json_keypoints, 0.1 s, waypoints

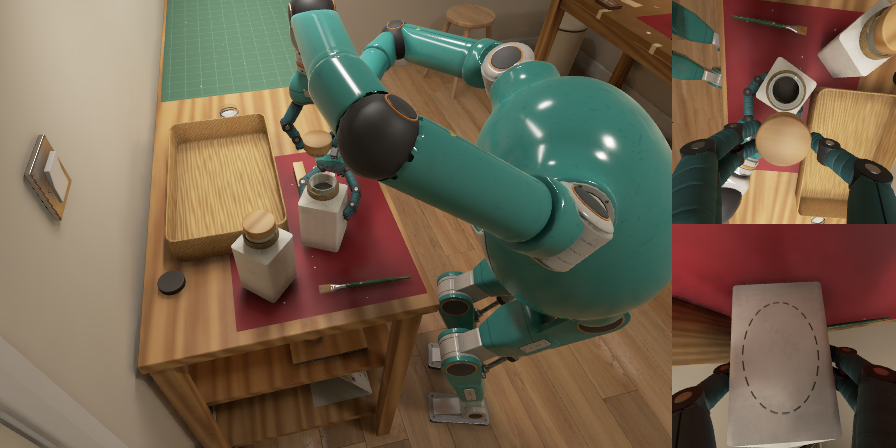R 457 41 876, 9 88 -47, -99 11 1, 78, tips 0 -50 145, 12 45 146, -12 45 147. L 477 11 1031, 0 1 -100, 92 38 0, 49, tips 0 34 145, 12 -32 146, -12 -32 146. Base. Camera 359 691 1542, 8 -67 -74, -99 -12 0
{"right": {"points": [445.9, -64.5, 931.7, 505.9, 35.6, 875.2, 408.6, 46.7, 876.5], "thumb": [0.0, -50.3, 145.3], "index": [11.5, 44.7, 146.4], "middle": [-11.5, 44.7, 146.6]}, "left": {"points": [477.4, 10.7, 1150.5, 508.8, 24.6, 1030.5, 445.4, -1.7, 1030.5], "thumb": [0.0, 33.8, 144.9], "index": [11.5, -31.9, 146.2], "middle": [-11.5, -32.0, 146.2]}, "base": [0.0, 0.0, 0.000]}

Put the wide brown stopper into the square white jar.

{"right": {"points": [446.1, -65.5, 928.9, 499.0, 35.9, 873.5, 415.5, 45.3, 874.6], "thumb": [0.0, -23.3, 143.2], "index": [11.5, 23.2, 143.8], "middle": [-11.5, 23.3, 143.8]}, "left": {"points": [476.2, 20.6, 1145.5, 501.1, 31.9, 1025.5, 450.7, 10.9, 1025.5], "thumb": [0.0, 9.8, 137.9], "index": [11.5, -12.3, 141.3], "middle": [-11.5, -13.2, 142.0]}, "base": [-0.2, 0.3, 0.000]}
